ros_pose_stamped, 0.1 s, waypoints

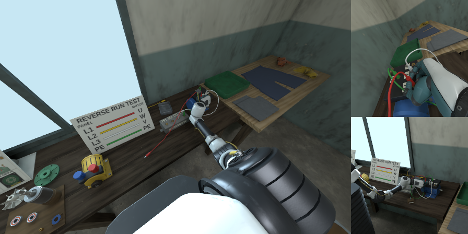R 538 -578 957, 86 -27 -43, -29 -96 1, 1, tips 18 36 105, 19 58 108, 7 45 63, -10 43 55, -22 42 51. Base. Head -33 49. Camera 58 -47 1526, 55 -35 -76, -54 -84 0
pose: {position: {x: 0.5382, y: -0.5781, z: 0.9572}, orientation: {x: 0.838, y: -0.119, z: 0.526, w: 0.083}}
gripper: {position: 0.0006}
thumb: {thumb_x: 0.0183, thumb_y: 0.0357, thumb_z: 0.1054}
index: {index_x: 0.0187, index_y: 0.0576, index_z: 0.1076}
middle: {middle_x: 0.0066, middle_y: 0.0450, middle_z: 0.0625}
ring: {ring_x: -0.0098, ring_y: 0.0428, ring_z: 0.0554}
little: {little_x: -0.0219, little_y: 0.0419, little_z: 0.0506}
base: {forward: 0.0000, left: 0.0000, turn_left: 0.000}
head: {pan: -0.570, tilt: 0.856}

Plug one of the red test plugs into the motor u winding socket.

pose: {position: {x: 0.5375, y: -0.5734, z: 0.9386}, orientation: {x: 0.840, y: -0.121, z: 0.522, w: 0.082}}
gripper: {position: 0.0000}
thumb: {thumb_x: 0.0212, thumb_y: 0.0584, thumb_z: 0.0905}
index: {index_x: 0.0237, index_y: 0.0355, index_z: 0.0916}
middle: {middle_x: 0.0066, middle_y: 0.0442, middle_z: 0.0631}
ring: {ring_x: -0.0100, ring_y: 0.0430, ring_z: 0.0551}
little: {little_x: -0.0215, little_y: 0.0419, little_z: 0.0506}
base: {forward: 0.0002, left: 0.0001, turn_left: 0.000}
head: {pan: -0.566, tilt: 0.856}
